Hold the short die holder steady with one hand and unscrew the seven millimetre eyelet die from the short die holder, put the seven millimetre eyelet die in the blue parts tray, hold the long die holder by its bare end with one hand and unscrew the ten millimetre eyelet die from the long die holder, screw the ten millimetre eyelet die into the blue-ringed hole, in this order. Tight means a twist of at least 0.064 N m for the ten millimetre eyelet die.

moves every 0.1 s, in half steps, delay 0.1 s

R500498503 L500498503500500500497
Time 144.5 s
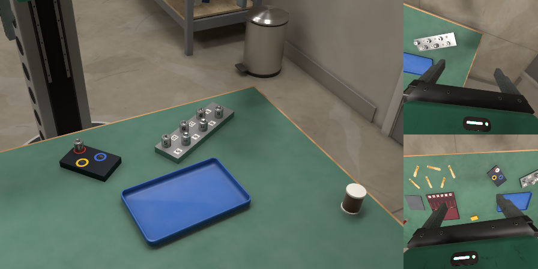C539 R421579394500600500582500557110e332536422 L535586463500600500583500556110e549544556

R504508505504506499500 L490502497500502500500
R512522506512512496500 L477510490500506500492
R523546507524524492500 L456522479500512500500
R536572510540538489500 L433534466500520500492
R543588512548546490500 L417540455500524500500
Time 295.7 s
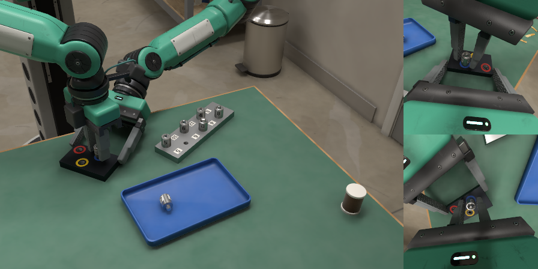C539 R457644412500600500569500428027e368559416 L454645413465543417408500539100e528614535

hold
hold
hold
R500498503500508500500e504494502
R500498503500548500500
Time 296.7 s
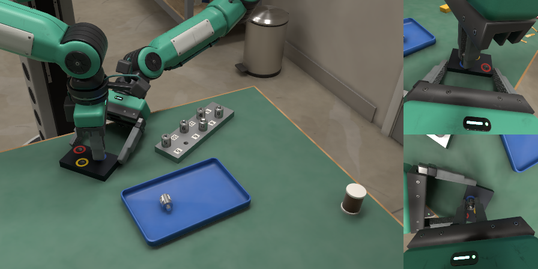C539 R457644412500600500491500400018e369556417 L454645413465543417408500539100e528614535

R500498503500614500500
R500498503500614500500
R498498501500614500500e510492503
R498498501500614500500
R498498501500614500500
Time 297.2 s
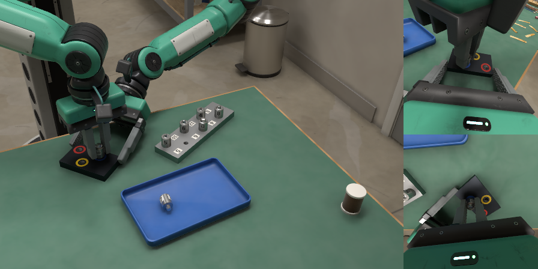C539 R457644412500600500414500449018e370554417 L454645413465543417408500539100e528614535

R498498501500614500500e508488504
R498498501500612500500
R498498501500614500500
R498498501500614500500
R498498501500612500500e512484506
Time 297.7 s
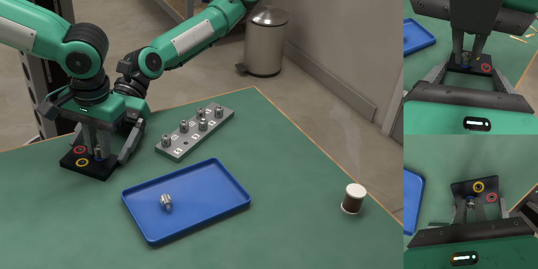C539 R457644412500600500413500549018e371550418 L454645413464543417408500539100e528614535

R498498501500602500500
R498498501500586500500
R498498501499552498500
hold
hold
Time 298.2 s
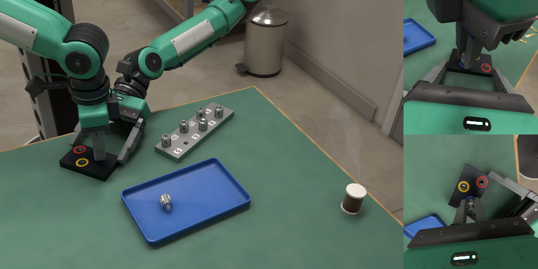C539 R457644412500600500475500597018e373547419 L454645413464542417408500539100e528614535

R497498502500500500500
hold
R497498502500500500510
hold
R500498503
hold
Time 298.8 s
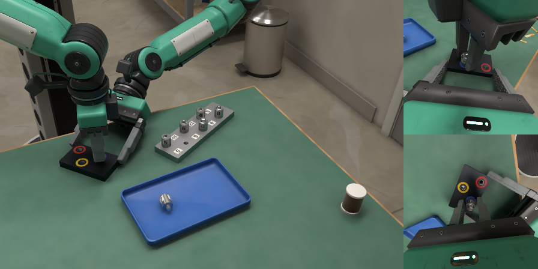C539 R456644412500600500477500597028e373547419 L454645413464542417408500539100e528614535

R501498502500492500500
R500498503500452500500
R498498501500412500500
R498498501499392498500
R500498503499386498500
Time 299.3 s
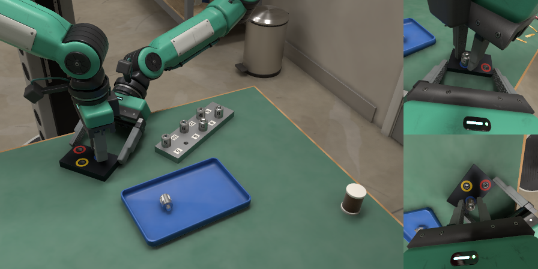C539 R457644412500600500438500579028e371550418 L454645413465542417408500539100e528614535

R500498503498386501500e499512498
R500498503498388501500
R500498503500386500500
R498498501500386500500
R498498501500386500500
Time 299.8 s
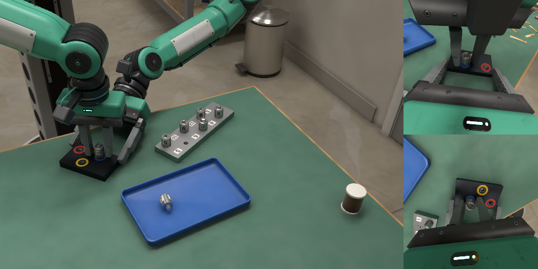C539 R457644412500600500401500486028e370553417 L454645413465543417408500539100e528614535

R501498502499386498500e502510499
R500498503499388498500
R500498503500386500500
R498500501500386500500
R498498501500388500500
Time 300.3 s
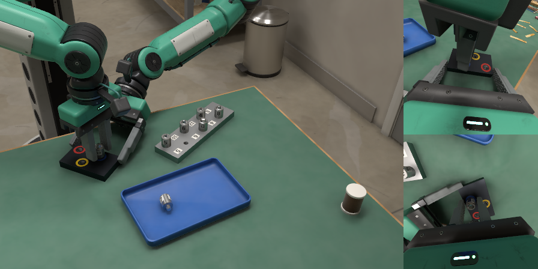C539 R457644412500600500463500407028e369556417 L454645413465543417408500539100e528614535

R500496503500386500500e503506500
R500498503497388500500
R500498503499398498500
R498498501500414500500
R498498501500450500500
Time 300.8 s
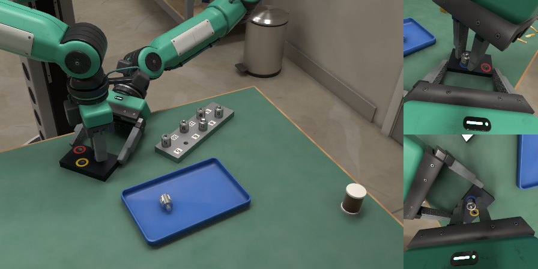C539 R457644412501600500557500418028e368558416 L454645413465543417408500539100e528614535

R501498502500482500500
hold
R500498503500500500472
hold
R500498503
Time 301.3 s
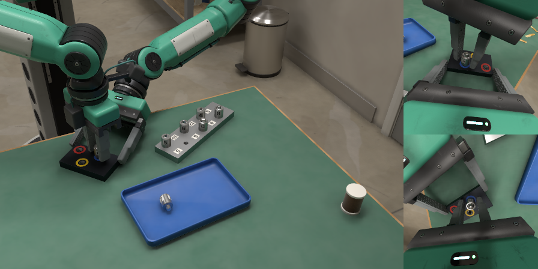C539 R457644412500600500569500427022e368559416 L454645413465543417408500539100e528614535

hold
R500498503500508500500
R500498503500546500500
R500498503500588500500
R500498503500610500500e510488503
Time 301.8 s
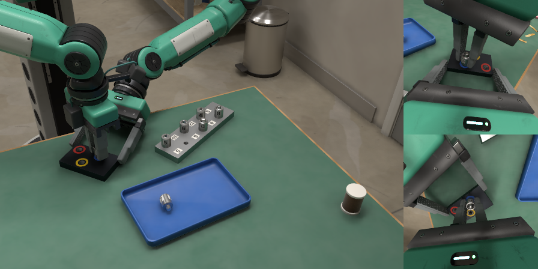C539 R457644412500600500558500419018e368558416 L454645413465543417408500539100e528614535

R500498503500614500500
R500498503500614500500
R500498503500614500500
R500498503500614500500
R500498503500614500500e510492503
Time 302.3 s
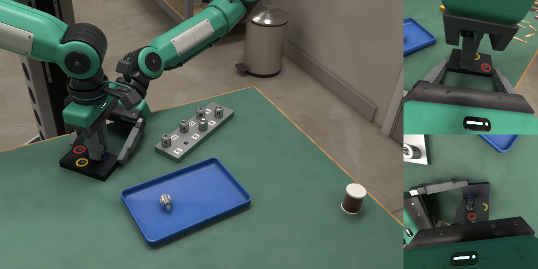C539 R457644412500600500451500413018e369555417 L454645413465543417408500539100e528614535

R501498502502614499500
R500498500502614499500
R498498501500614500500e510492503
R498498501500614500500
R498498501500614500500e511488504
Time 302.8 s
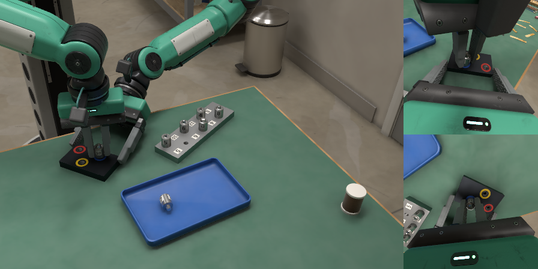C539 R457644412500600500400500499018e370552418 L454645413464543417408500539100e528614535

R498498501500614500500
R498498501502614499500
R498498501502612499500
R498498501500602500500e512484506
R498498501500586500500
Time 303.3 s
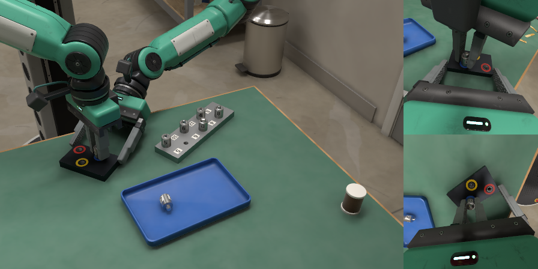C539 R457644412500600500448500585018e372548419 L454645413464543417408500539100e528614535

R497498502500552500500
hold
hold
hold
R497498502500500500510
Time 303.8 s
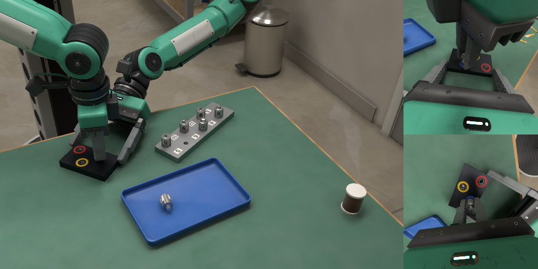C539 R457644412500600500477500597018e373547419 L454645413464542417408500539100e528614535

R497498502500500500509
hold
hold
R501498502500474500500
R501498502500430500500
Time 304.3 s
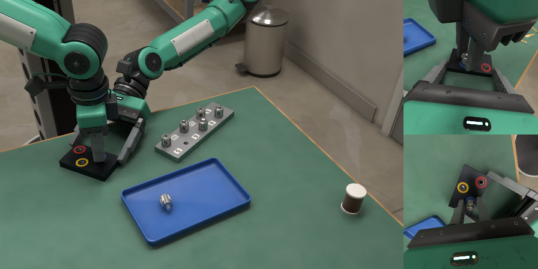C539 R457644412500600500471500596027e373547419 L454645413464542417408500539100e528614535

R498498501500398500500
R500498503499388498500
R500500503500386500500
R500498503498386501500e499512498
R500498503497386500500
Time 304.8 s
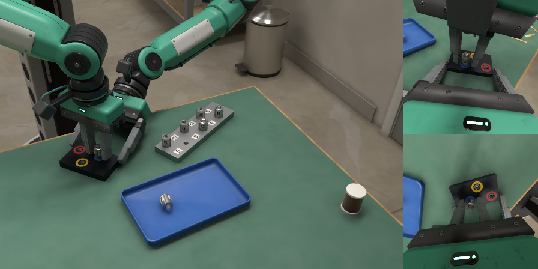C539 R457644412500600500404500528027e371552418 L454645413464543417408500539100e528614535

R500498503499386498500
R498498501500386500500
R498498501500386500500
R500498503500386500500e502512499
R500498503498386501500
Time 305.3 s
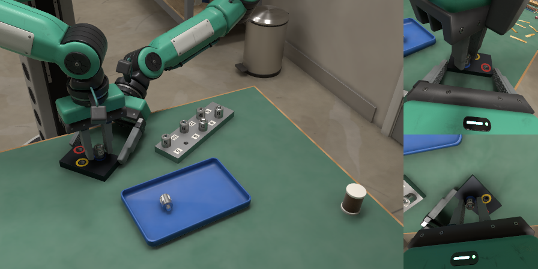C539 R457644412500600500421500438027e369555417 L454645413465543417408500539100e528614535

R501498502497388500500
R500498503500388500500
R498498501500386500500e502512499
R498498501500386500500
R498500501500392500500
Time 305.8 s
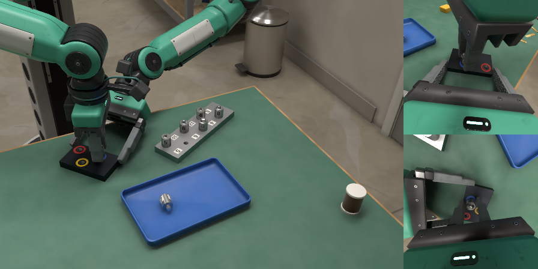C539 R457644412500600500514500401027e368557417 L454645413465543417408500539100e528614535

R500498503500406500500
R500498503500432500500e506504501
R500498503500468500500
hold
hold
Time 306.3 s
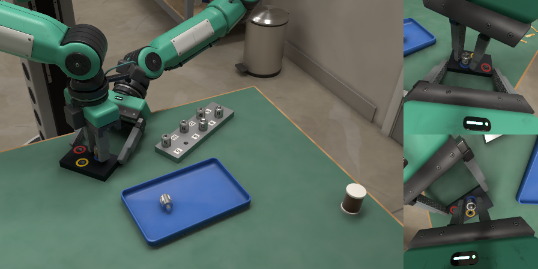C539 R457644412500600500568500427027e368558416 L454645413465543417408500539100e528614535

R500498503500500500473
hold
hold
R500498503
R500498503500526500500
